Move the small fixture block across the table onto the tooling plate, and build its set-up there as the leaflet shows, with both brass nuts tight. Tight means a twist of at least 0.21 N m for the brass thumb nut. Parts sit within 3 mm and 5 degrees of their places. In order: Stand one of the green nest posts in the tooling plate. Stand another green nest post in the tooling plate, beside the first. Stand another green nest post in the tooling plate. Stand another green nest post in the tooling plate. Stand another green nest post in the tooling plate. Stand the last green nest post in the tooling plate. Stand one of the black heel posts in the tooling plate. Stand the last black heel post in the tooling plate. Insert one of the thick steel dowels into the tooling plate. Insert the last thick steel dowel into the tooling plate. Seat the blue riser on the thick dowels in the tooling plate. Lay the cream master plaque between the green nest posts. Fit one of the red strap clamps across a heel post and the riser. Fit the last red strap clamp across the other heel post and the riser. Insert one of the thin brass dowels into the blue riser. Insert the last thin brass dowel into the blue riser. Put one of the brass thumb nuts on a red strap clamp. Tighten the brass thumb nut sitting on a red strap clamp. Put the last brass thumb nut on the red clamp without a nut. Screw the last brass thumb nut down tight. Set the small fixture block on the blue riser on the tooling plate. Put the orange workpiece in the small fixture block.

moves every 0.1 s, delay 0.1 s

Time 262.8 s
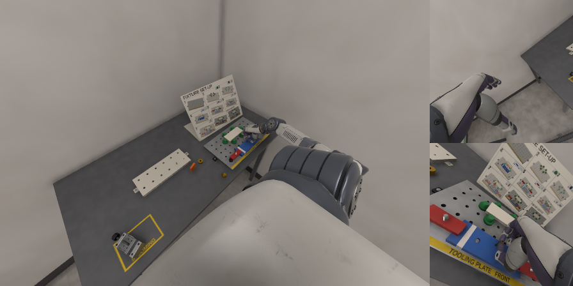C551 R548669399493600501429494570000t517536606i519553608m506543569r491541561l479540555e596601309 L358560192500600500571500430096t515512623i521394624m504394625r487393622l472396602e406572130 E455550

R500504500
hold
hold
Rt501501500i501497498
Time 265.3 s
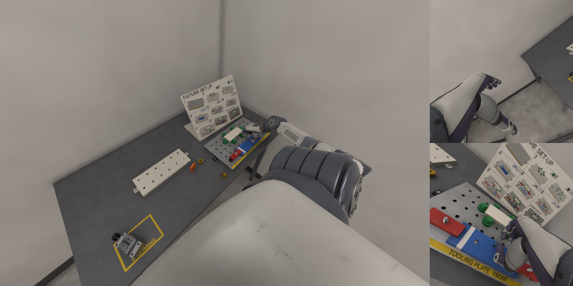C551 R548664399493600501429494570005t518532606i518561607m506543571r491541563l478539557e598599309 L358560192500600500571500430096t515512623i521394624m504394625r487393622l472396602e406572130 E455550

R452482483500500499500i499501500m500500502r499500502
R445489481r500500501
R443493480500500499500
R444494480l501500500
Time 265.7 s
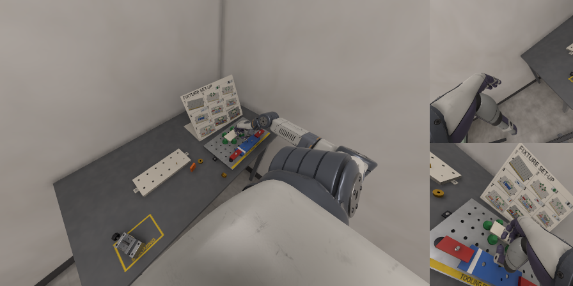C551 R532656393494600501429495570006t518532606i518562608m506543574r490541565l478539559e599596311 L358560192500600500571500430096t515512623i521394624m504394625r487393622l472396602e406572130 E455550

R445495480499500499500
R445495480
R445496481
R444497480500500499500
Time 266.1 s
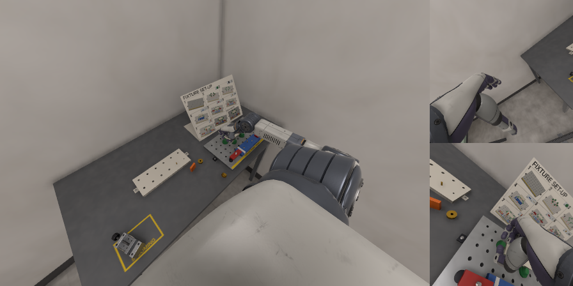C551 R510654385496600500429497570006t518532606i518562608m506543574r490540566l479539559e592602315 L358560192500600500571500430096t515512623i521394624m504394625r487393622l472396602e406572130 E455550

R444498480
R444498480500500499500
R444499480
R444500480500500499500
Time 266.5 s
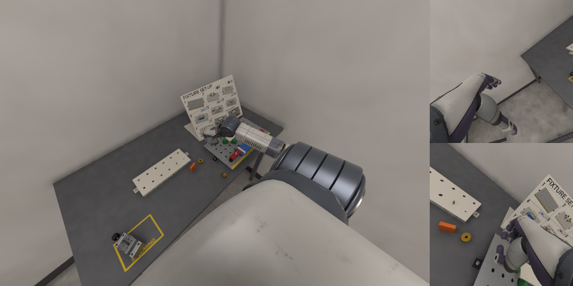C551 R488653377497600500429498570006t518532606i518562608m506543574r490540566l479539559e579612319 L358560192500600500571500430096t515512623i521394624m504394625r487393622l472396602e406572130 E455550

R444501480
R445501480500500499500
R445501480500500499500
R446503481
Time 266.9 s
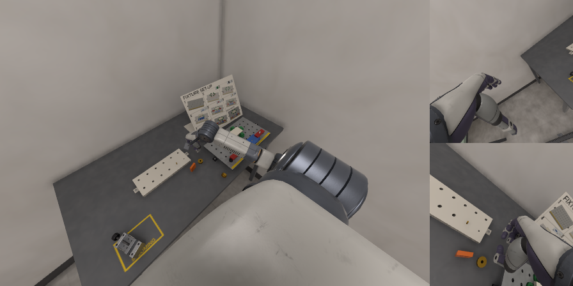C551 R467653369498600500429499570006t518532606i518562608m506543574r490540566l479539559e560621321 L358560192500600500571500430096t515512623i521394624m504394625r487393622l472396602e406572130 E455550

R450512482499500499500
R456523484
R472534490
R488538496
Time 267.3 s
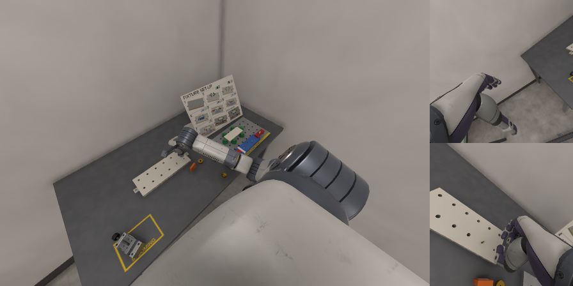C551 R449656363500600499429500570006t518532606i518562608m506543574r490540566l479539559e541626319 L358560192500600500571500430096t515512623i521394624m504394625r487393622l472396602e406572130 E455550

R498535499
R500525499
R501514500
hold
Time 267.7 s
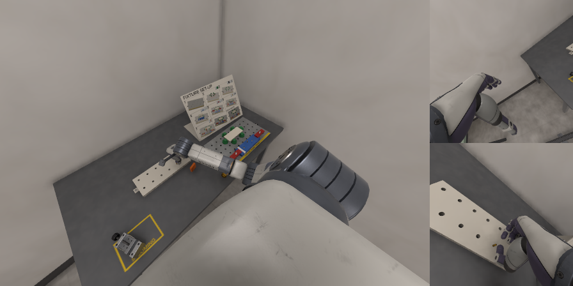C551 R443670361500600499429501570006t518532606i518563608m506543574r490540566l479539559e538628315 L358560192500600500571500430096t515512623i521394624m504394625r487393622l472396602e406572130 E455550

hold
hold
hold
hold
hold
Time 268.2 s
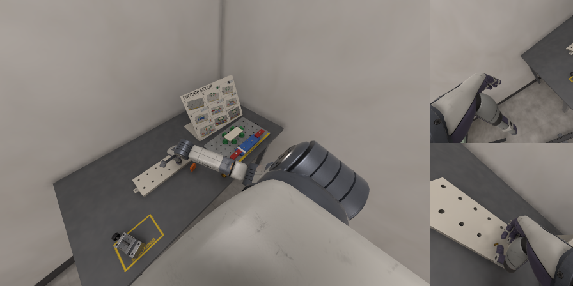C551 R444672361500600499429500570006t518532606i518563608m506543574r490540566l479539559e539628315 L358560192500600500571500430096t515512623i521394624m504394625r487393622l472396602e406572130 E455550

R500506500
R500512501500500499500
R500516501
R499513501
R500509500
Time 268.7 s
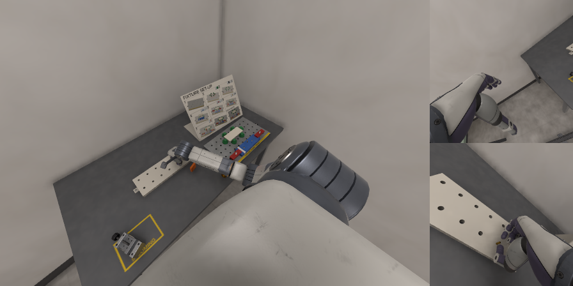C551 R444675361501600499429501570006t518532606i518563608m506543574r490540566l479539559e538629314 L358560192500600500571500430096t515512623i521394624m504394625r487393622l472396602e406572130 E455550

hold
hold
Rt500505500i501495500
hold
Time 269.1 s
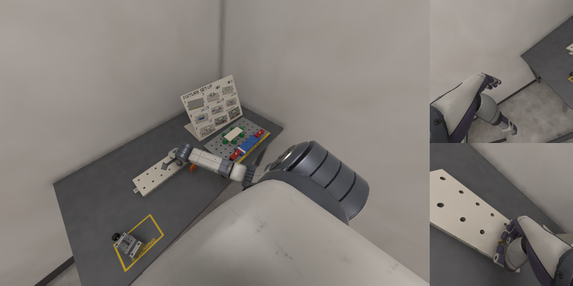C551 R444678361501600499429501570006t518532606i518563608m506543574r490540566l479539559e538629314 L358560192500600500571500430096t515512623i521394624m504394625r487393622l472396602e406572130 E455550

Ri501495500
Ri500495500
Rt500501500i500495500
Rt500501500i500495500
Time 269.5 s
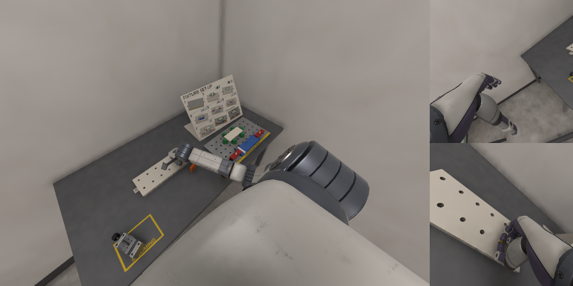C551 R444678361501600499429501570000t518536606i519557608m506543574r490540566l479539559e538629314 L358560192500600500571500430096t515512623i521394624m504394625r487393622l472396602e406572130 E455550

Rt500498499i500499499
Rt500500499i500499499m500501498r500500498l500500499
Rm500500497r500500497l500500498
Rt500502499i500497499m500500497l500500497
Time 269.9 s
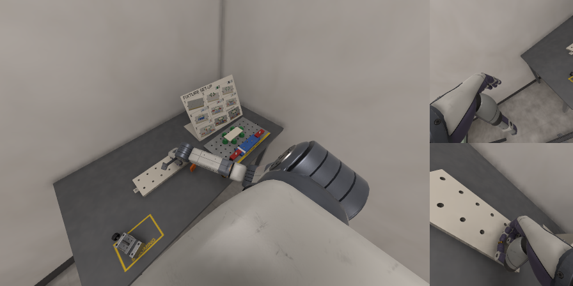C551 R444678361501600499429501570000t518535606i519554608m506543574r490540565l479539559e538629314 L358560192500600500571500430096t515512623i521394624m504394625r487393622l472396602e406572130 E455550

Rm500500497r500500497
Rr500501498l500501498
Rm500500498
hold
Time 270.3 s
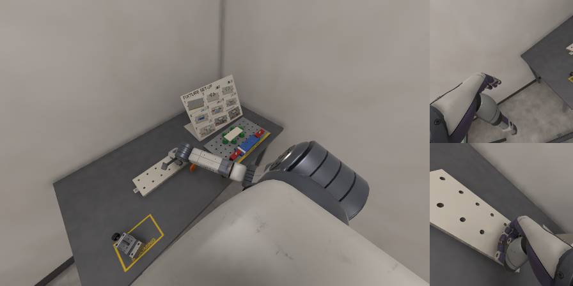C551 R444678361501600499429501570000t518536606i519553608m507544570r490540562l479539556e538629314 L358560192500600500571500430096t515512623i521394624m504394625r487393622l472396602e406572130 E455550

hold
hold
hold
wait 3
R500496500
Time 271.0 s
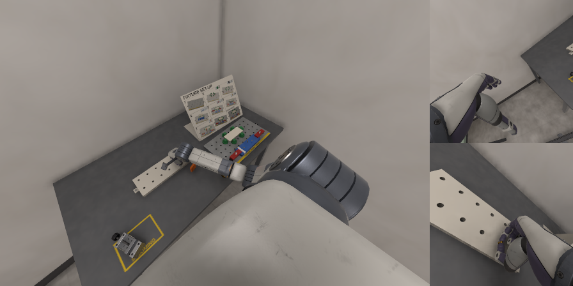C551 R444678361501600499429501570000t517536606i519553608m507543569r490541561l479540555e538629314 L358560192500600500571500430096t515512623i521394624m504394625r487393622l472396602e406572130 E455550

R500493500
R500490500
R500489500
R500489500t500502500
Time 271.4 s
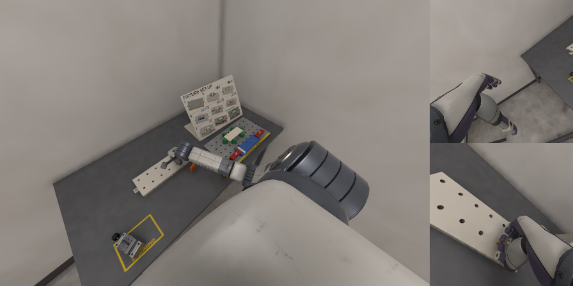C551 R444676361501600499429501570000t517536605i519552607m507543569r490541561l479540555e538629314 L358560192500600500571500430096t515512623i521394624m504394625r487393622l472396602e406572130 E455550

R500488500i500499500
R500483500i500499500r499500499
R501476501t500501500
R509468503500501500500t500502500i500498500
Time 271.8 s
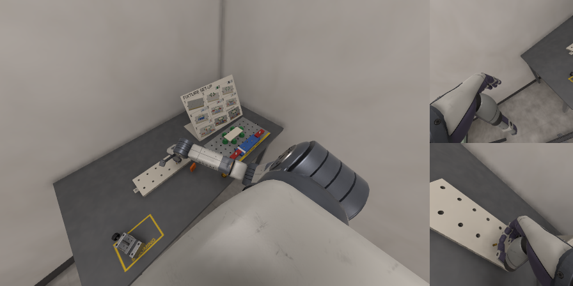C551 R444670361501600500429501570000t517538605i519552607m507543568r490541561l479540555e539628315 L358560192500600500571500430096t515512623i521394624m504394625r487393622l472396602e406572130 E455550

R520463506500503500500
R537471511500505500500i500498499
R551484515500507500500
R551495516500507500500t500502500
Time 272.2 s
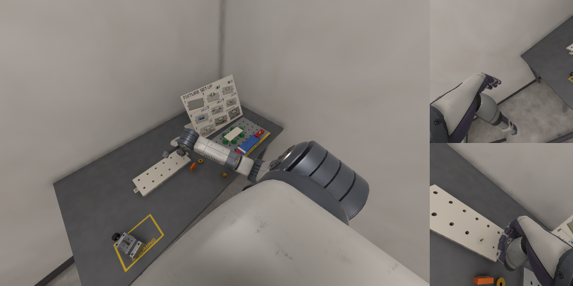C551 R454657364500600500432500574000t517539606i519551608m507543568r490541560l478540555e544626318 L358560192500600500571500430096t515512623i521394624m504394625r487393622l472396602e406573130 E455550

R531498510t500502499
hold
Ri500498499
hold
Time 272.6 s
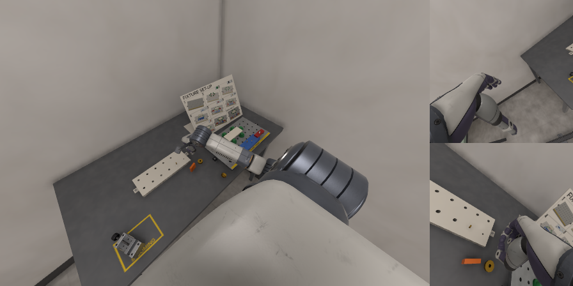C551 R464656368500600500436500577000t517539606i519551607m507543568r490541560l478540555e555624317 L358560192500600500571500430096t515512623i521394624m504394625r487393622l472396602e405573130 E455550

R496499499i500499499r500500501
R491497497500499500500t500498500i499504500m500500502r500500502l501500501
R480497493500497500500t500494502i499509500r501498503l501499503
R467497490500495500500t500493501i498510501m500500502r500498503
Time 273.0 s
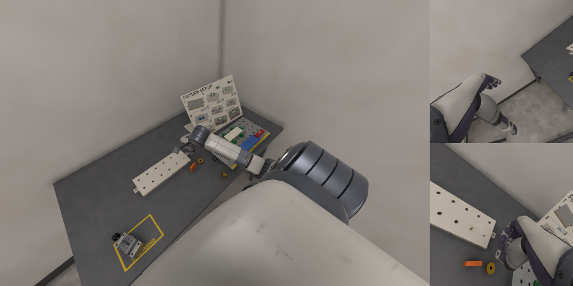C551 R463656367500600500436500577000t517539606i519552607m507543569r490541561l478540556e554625318 L358560192500600500571500430096t515512623i521394624m504394625r487393622l472396602e406572130 E455550

R459505488500495499500i499507500m500500502r500499503l500499503
R457516488500495499500m500500502
R466528489500496500500i500501500m500500502r500501501
R481534494500497500500m500500502r500501501
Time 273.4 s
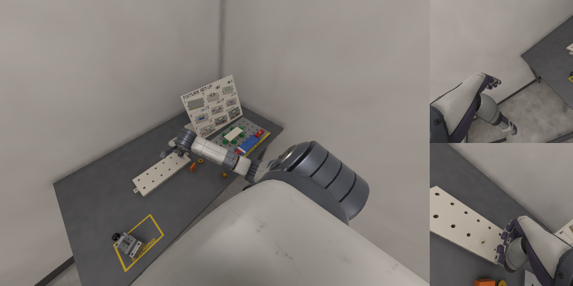C551 R447659362501600500431501572005t517532607i518562607m507543572r490539565l479539559e542626318 L358560192500600500571500430096t515512623i521394624m504394625r487393622l472396602e406572130 E455550

R494533497
R499527499
R500517500
R500508500
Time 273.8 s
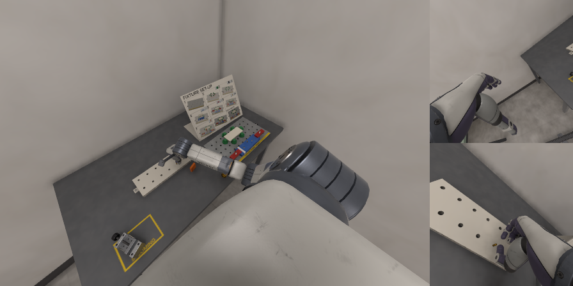C551 R443671361501600499429501571006t517532607i518562608m507543574r490540566l479539560e538628315 L358560192500600500571500430096t515512623i521394624m504394625r487393622l472396602e406572130 E455550

hold
hold
hold
hold
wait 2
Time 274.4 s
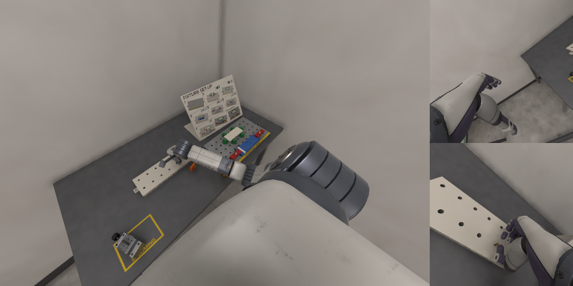C551 R443672361501600500429501571006t517532607i518562608m507543574r490540566l479539560e538629315 L358560192500600500571500430096t515512623i521394624m504394625r487393622l472396602e406572130 E455550

R501506501499500501500
R501511501
R501515501
R500513500
R500509499
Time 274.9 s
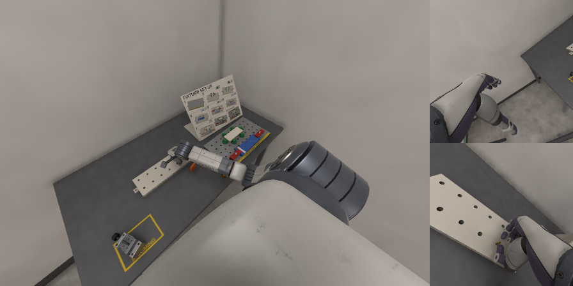C551 R444675361500600499429501571006t517532607i518562608m507543574r490540566l479539560e538629314 L358560192500600500571500430096t515512623i521394624m504394625r487393622l472396602e406572130 E455550

hold
hold
hold
hold
hold
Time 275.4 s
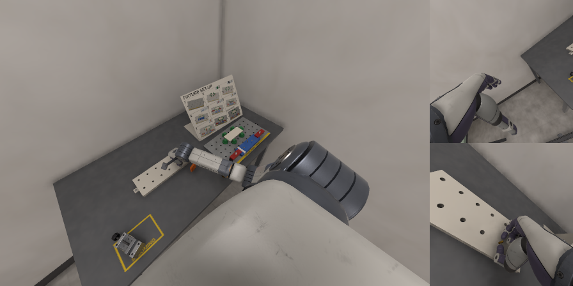C551 R444678361500600499429501571006t517532607i518562608m507543574r490540566l479539560e538629313 L358560192500600500571500430096t515512623i521394624m504394625r487393622l472396602e406572130 E455550

R499500500
hold
Rt500505500i500495500
hold
Ri501495500
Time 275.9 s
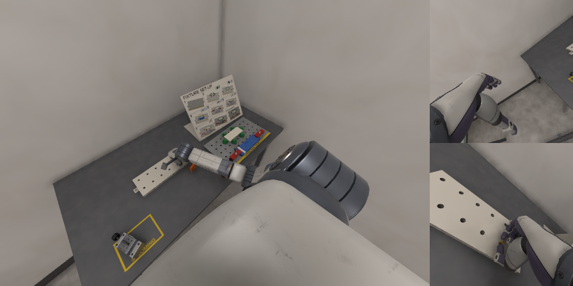C551 R443678361500600499429501571002t517534607i518560608m507543574r490540566l479539560e538629313 L358560192500600500571500430096t515512623i521394624m504394625r487393622l472396602e406572130 E455550

Ri501495500
Ri500495500
Rt500501500i500495500
Rt500499499i500499499
